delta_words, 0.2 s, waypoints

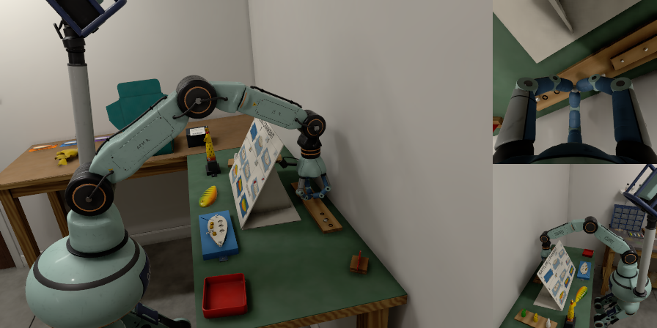R 156 578 1017, -1 100 1, 77 0 63, 8, tips 0 -12 132, 10 5 132, -11 6 132. Base. Camera 625, -4 40 92, 99 10 0

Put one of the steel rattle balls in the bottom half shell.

R left 7 up 9 near 46 tipaway 1 ccw 11 tipleft 1 close 8t500502498i496498497m504498497 B500500500
